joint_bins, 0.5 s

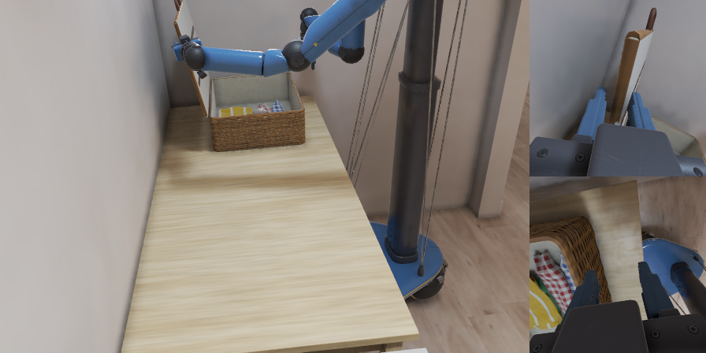R joints 68 -7 117 4 -109 24, 213 -497 185, 7 0 -100, -100 0 -7, 51. L joints -10 42 55 84 -66 -71, 719 -103 444, 26 -97 -4, -95 -26 17, 30. Torso joints 831. Base. Camera 558 1657 926, -5 -86 -52, -99 9 -6

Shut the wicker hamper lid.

128 128 128 128 128 128 137 127 122 138 129 125 125 81 128 128 128 128
